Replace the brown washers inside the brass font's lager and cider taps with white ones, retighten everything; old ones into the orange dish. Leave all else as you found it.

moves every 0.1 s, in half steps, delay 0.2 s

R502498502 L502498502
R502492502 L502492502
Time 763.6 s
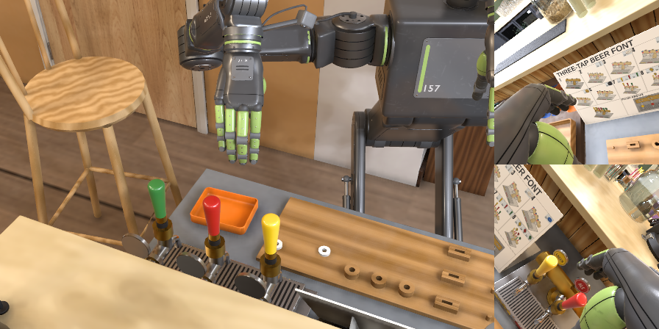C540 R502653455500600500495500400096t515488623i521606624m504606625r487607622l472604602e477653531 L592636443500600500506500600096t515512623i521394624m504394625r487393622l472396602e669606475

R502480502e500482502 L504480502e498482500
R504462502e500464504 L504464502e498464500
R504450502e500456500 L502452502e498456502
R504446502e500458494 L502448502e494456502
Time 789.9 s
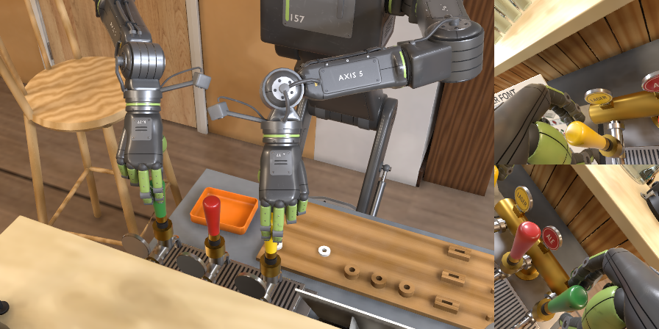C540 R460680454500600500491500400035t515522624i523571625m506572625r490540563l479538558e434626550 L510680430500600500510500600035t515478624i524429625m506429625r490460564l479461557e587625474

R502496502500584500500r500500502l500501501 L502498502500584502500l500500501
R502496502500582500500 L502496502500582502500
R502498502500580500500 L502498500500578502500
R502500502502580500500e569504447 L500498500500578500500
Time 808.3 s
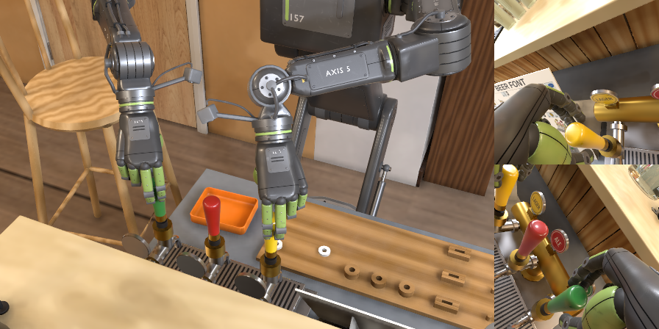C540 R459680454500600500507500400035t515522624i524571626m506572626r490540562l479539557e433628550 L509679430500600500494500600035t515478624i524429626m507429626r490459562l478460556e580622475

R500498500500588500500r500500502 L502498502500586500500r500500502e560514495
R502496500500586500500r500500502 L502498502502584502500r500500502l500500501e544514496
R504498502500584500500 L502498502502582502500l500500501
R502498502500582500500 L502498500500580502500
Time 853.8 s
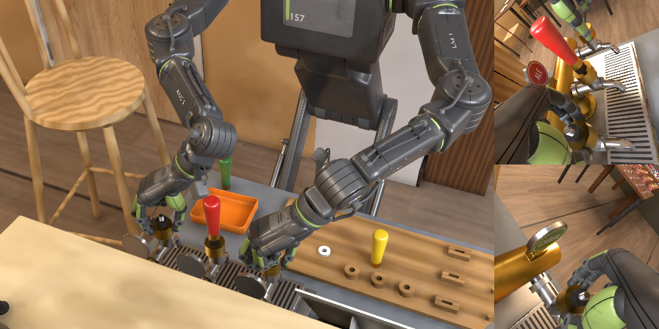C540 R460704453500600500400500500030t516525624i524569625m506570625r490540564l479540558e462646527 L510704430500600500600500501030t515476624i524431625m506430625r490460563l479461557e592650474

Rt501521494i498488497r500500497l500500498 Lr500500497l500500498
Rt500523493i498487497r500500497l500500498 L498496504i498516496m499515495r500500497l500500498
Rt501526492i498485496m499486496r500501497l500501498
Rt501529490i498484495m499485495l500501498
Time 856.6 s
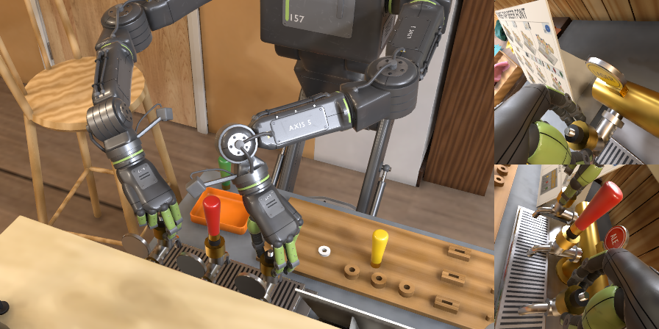C540 R459704453500600500562500422033t515523625i525570626m506571626r490543556l478542551e438649545 L509703430500600500437500578033t514477624i524430626m507429626r490457556l478458551e564645480

R502498502500570500500t500497500r500499503l501498505 L504498502500568502500t501503500i500497500r500501504
R504498502500568500500i499501500m500500499r500498507l500499504e498492500 L504498500500568500500t501501500i500499500r500502507l501502506
R504498500500570500500i500499500l500499503e506512492 L504498500500570500500t501499500m500501500
R502498500500578500500r500500504l500500502 L502498502500576502500r500499503l500500503
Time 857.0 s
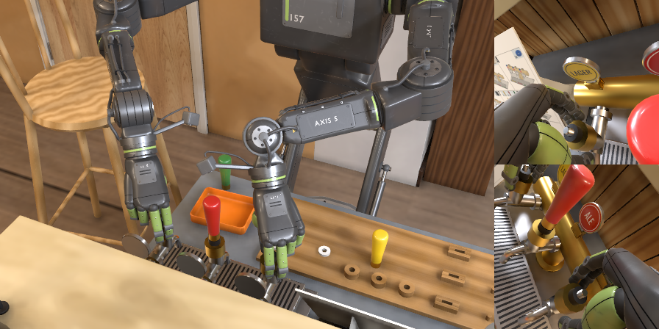C540 R459704454499600500525500403042t515519625i524576626m506576626r490542559l478540553e433643550 L509703430500600500476500597042t514482624i524426626m507425626r490458558l478459553e577644475

R502498500500584500500t500501500r500500502 L502498502500582502500r500500502l500500502e564494493
R502496500498584500500r500500502l501500502 L502498502500582500500r500500502
R504496500498582500500 L502496500500578500500r500501502e538492498
R502500502500580500500l500500502 L502498502502578502500l501500501
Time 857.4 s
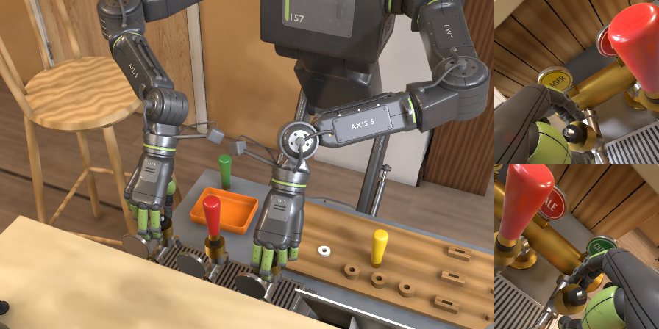C540 R459704453500600500461500408041t515519624i524575626m506574625r490541564l478540557e435644547 L509703430500600500540500592040t515481624i524426626m507425626r490459564l478460558e591642473

R500498502502574500500r500500501e553500451 L502496500502574502500
R502496502502570500500 L502496500500570502500
R502496502500568500500 L500498502498568502500
R502500504500568500500l501499501 L500498502498568500500
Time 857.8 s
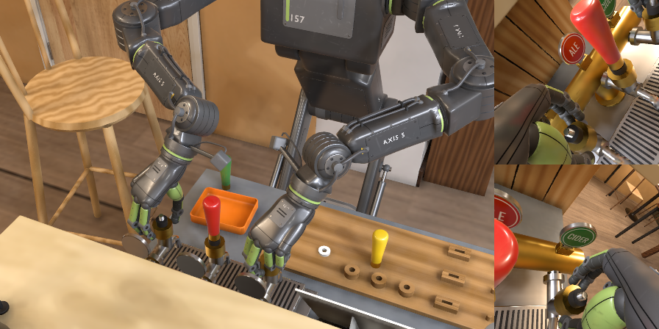C540 R459704453500600500417500445040t515519624i524575626m506574625r490541566l478540559e444644538 L509703430500600501583499555040t515481624i524426626m507426626r490459566l479461559e598642473

R500500502500572502500 L500496504500572500500
R500498502500556500500t500505500i500494500m500496501 L500498504500558500500t500495500i500506500m500506500
R502498504500526500500 L500500504500528500500
Rt500505500i500493500m500495500 Li500506500m500506500
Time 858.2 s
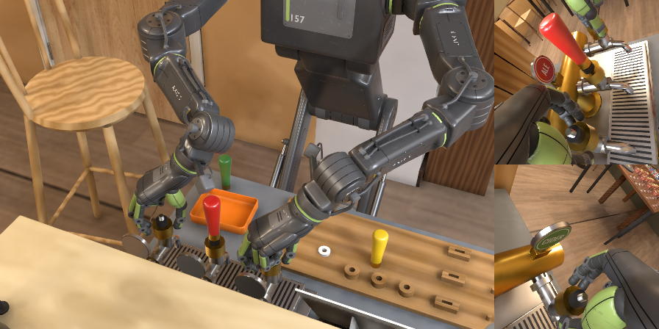C540 R459704453500600500401500488040t515519624i524575626m506574625r490541566l479539560e458646529 L509703430500600501599500513040t515481624i524426626m507426626r490459566l479461559e595648473

Rt500500499i500498499m500498499 L500496504498500500500t500495499i499503499m500503499
R500498504500482500500t501512497i499493498m500494498r500500498l500501499 L500496504498484500500t501483496i499508498m499507497r500500498l500500498
R500498504500452500500t502524493i498488496m499489496r500500497l500500497e457492524 L500496504500454500500t503471491i498513496m499512494r500500497e530482496
R500496504500434500500t502531490i498484496m499486495l501500497 L500496504500434500500t504469490i498514496m499514494l501500497
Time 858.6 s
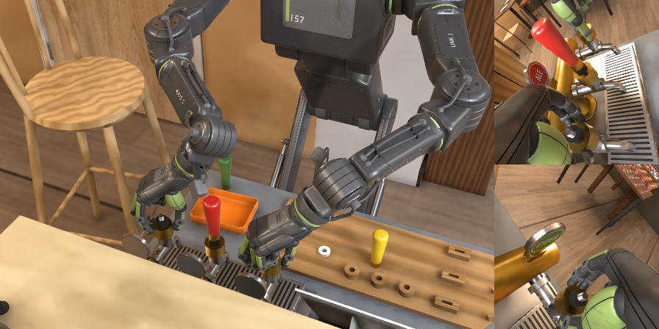C540 R460704453500600500400500498033t515522624i524570626m506571625r490541566l479539560e462647527 L509704430500600500600500502033t515479624i524431625m507431626r490459566l479461559e592649474

R498496504500430500500r500500497l501500497 L500496504500430500500t504469489i498516495m500515494r500500497
R498496504500432500500i498483495m500486495r500500497 L500496504500432500500t504469490r500500497l501499498
R498496504500430500500r500500497l500500498e450492540 L500496504500430500500t504470490l500500498e498498500
R498496502500424498500r500500497l500500498 L500496504500424500500r500500497l500500498
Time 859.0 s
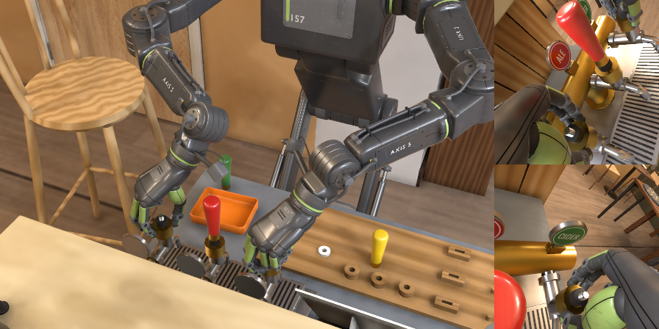C540 R460704453500600500412500453029t516525624i524569626m505569625r490540562l479539556e450645534 L509704430500600500588500547030t514476624i524431625m506431625r490460562l479461556e598644473

R498496502500418498500 L498496504500418500500
R500496504498416500500r500501497l500501498e460498542 L498496504500416498500r500499497l500499498
R500498504498418500500e468488536 L498496504500416498500
R500498504500418498500 L500496504500416500500
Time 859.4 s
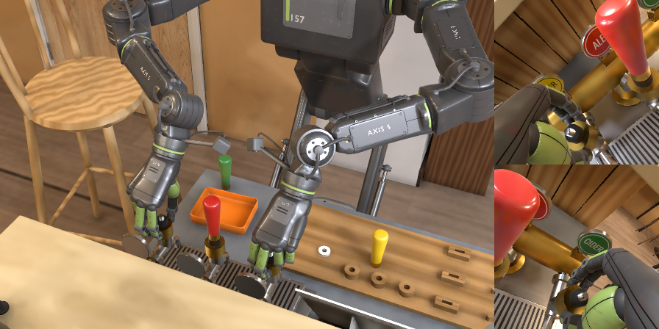C540 R460704453500600501453500412029t516525624i525569625m506569625r490540559l479539554e439644543 L509704430500600500548500588030t514476624i524432625m507431625r490460559l479460554e596643473

R500496502500424498500r499501498l500501498 L500496504500422500500t506469489r500499499l500499498
R500496502500430500500 L500496504500428498500
R500496504500432500500 L500496504500430498500
R500496504500430498500 L500496502502430500500r500499499
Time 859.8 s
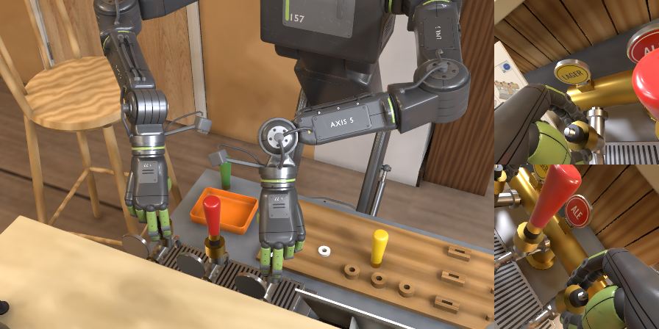C540 R459704453500600500510501401029t515525624i525569625m506569625r490542557l478541552e433643549 L509703430499600500490500600030t514476624i524432625m507431625r490458557l478459551e584644474

R500496504500428498500 L500496502502428500500e419506528
R502496504498440498500 L500496504500440498500
R502496504498468498500 L500496504500468498500
Rt501517496i498490498m500492498r500501500 Lt504482496i499509498m499509497
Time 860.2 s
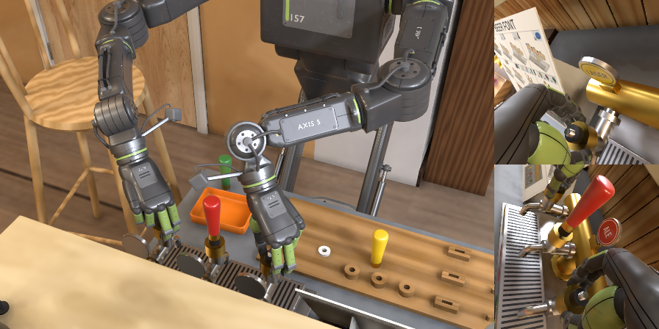C540 R459704453500600500553500415029t515525624i525569625m506570625r490542556l478541551e436648547 L509704430499600500447500585030t513476624i524432625m507431625r490457556l478458551e568646478

Rt500502500i500499500m500499500r500500499 Lt501498500i500501500m500501500
R502496502502500500500t500498500i500502500m500502500r500499500 Lt500502500i500498500m500498500
Rt500496500i500504500m500503500r500499500 L500496504502498500500t500504500i500496500m501496500
Rt500495499i500504499m500504499r500499502l500499501 Lt501505500i500495500m500495500r500501502l500501501
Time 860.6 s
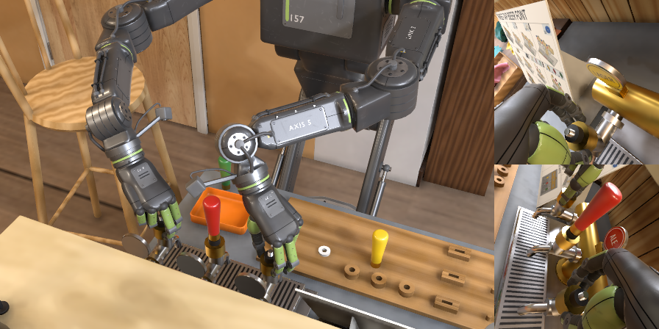C540 R459704453500600499565499424031t515524624i525570626m506571626r490542556l478541551e437650546 L509703430500600499436501577032t513478624i524431625m506430626r490457556l478458551e564646480

Rt500496500i499504500m501504500r500501504l501498503 Lt502503500i500496500r500501504l500501504
Ri499501500m501502500r500500505l501499505 L504500504500500500500t502501500i500498500l501502504
Rm500499500r500499503 Lm500500499r500501506l500500504
R504498502m500499500r500498504l500500502 Lt501499500l500500502
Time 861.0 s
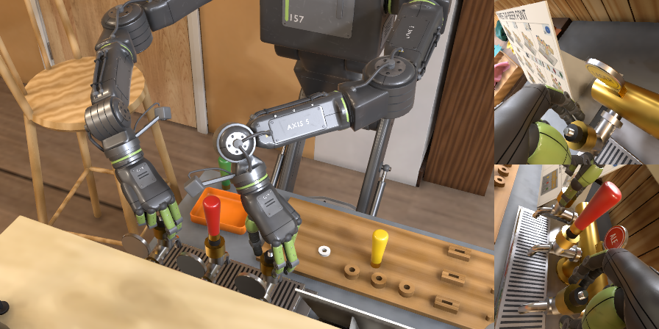C540 R459704453500600500565500424041t515519624i524575625m506575625r490541559l479539553e438650545 L508703430500600500435500576042t514482624i524425625m506425626r490458559l478460553e563646480

Rt500501500r500498503l500500502 Lm500501500r500501505l500500502
Rr500500502 Lr500500502
R504498502r500500502l500500502 L504498500r500500502l500500502
R506498500 L506498500
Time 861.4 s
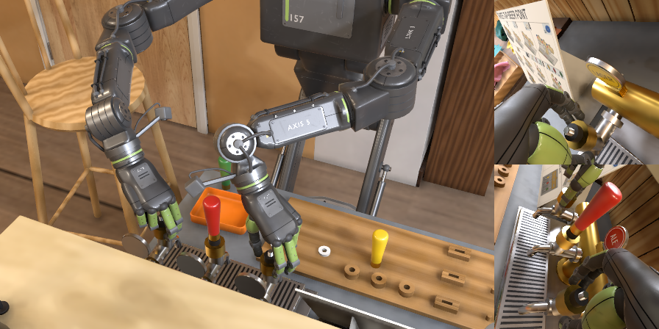C540 R459704453500600500565500424040t515519624i524574625m506575625r490539563l478539557e438650545 L509703430500600500435500576041t515481624i524425625m506425625r490460565l478460557e563646480

Rr500500502l500500502
Rr500501501 Ll501501502
R502498502r500501501l501500501
R502498502500502500500 L502498502500502500500
